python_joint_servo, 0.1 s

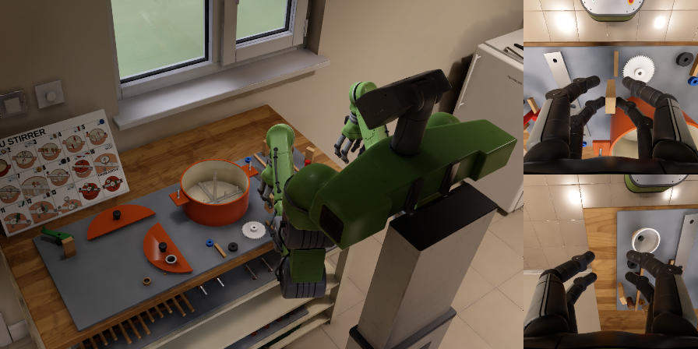R joints 21 -9 90 34 114 155 2, 489 -357 158, 0 0 -100, 0 100 0, 44, tips 18 -30 147, 18 30 146, -18 30 146, -18 -30 146. L joints -28 -7 76 48 111 158 48, 467 -12 126, 0 0 -100, 3 100 0, 31, tips 18 23 146, 18 -23 147, -18 -13 149, -18 14 148. Torso joints 702. Base. Camera -546 833 1367, 60 -46 -65, -56 -82 7
right.servo_j([0.371, -0.152, 1.570, 0.600, 1.982, 2.712, 0.040])
right.gripper.move(0.044)
right.move_thumb(0.018, -0.030, 0.147)
right.move_index(0.018, 0.030, 0.146)
right.move_middle(-0.018, 0.030, 0.146)
right.move_ring(-0.018, -0.030, 0.146)
left.servo_j([-0.497, -0.125, 1.326, 0.834, 1.938, 2.761, 0.838])
left.gripper.move(0.031)
left.move_thumb(0.018, 0.023, 0.146)
left.move_index(0.018, -0.023, 0.147)
left.move_middle(-0.018, -0.013, 0.149)
left.move_ring(-0.018, 0.014, 0.148)
torso.move(0.702)
base.move(0.000, 0.000, 0.000)

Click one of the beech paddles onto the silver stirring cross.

right.servo_j([0.371, -0.150, 1.568, 0.599, 1.983, 2.712, 0.041])
right.gripper.move(0.045)
left.servo_j([-0.437, 0.055, 1.437, 0.535, 1.957, 2.740, 0.457])
left.move_index(0.018, -0.024, 0.146)
left.move_middle(-0.018, 0.001, 0.144)
left.move_ring(-0.018, 0.000, 0.144)
